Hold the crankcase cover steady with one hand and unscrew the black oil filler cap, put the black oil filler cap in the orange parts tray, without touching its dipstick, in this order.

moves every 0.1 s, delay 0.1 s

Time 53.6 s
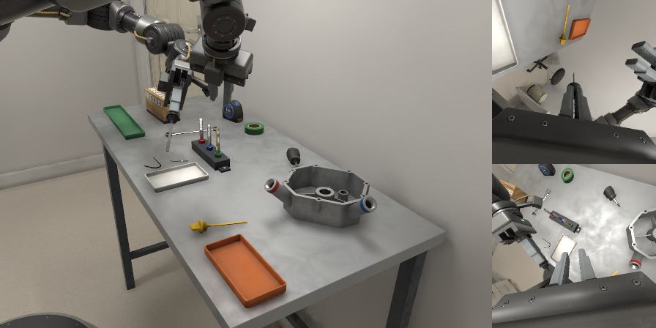C527 R480568461491584553595523480019e472497363 L458580469501536407530411466004e397535562

R470500495505485502500
R474500496504487502500
R478500496503489502500
R481500497503490501500
R485500497503492501500
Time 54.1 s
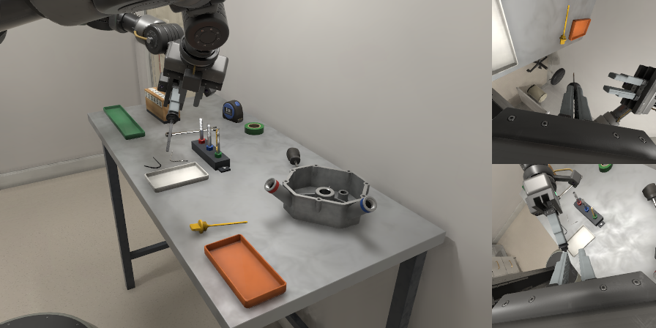C527 R467568459477580555596526503019e471500359 L458580469501536407530411466004e397535562

R488500498502494501500
R493500499
hold
hold
hold
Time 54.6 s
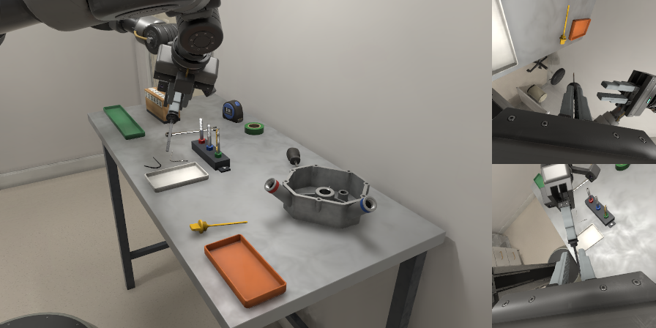C527 R462569458471578555596527512019e471501358 L457580469501536407530411466004e397535562

R498504503500500500525
R496509506e503501507
R494514510e505503511
R493517513e506505515
R492518513
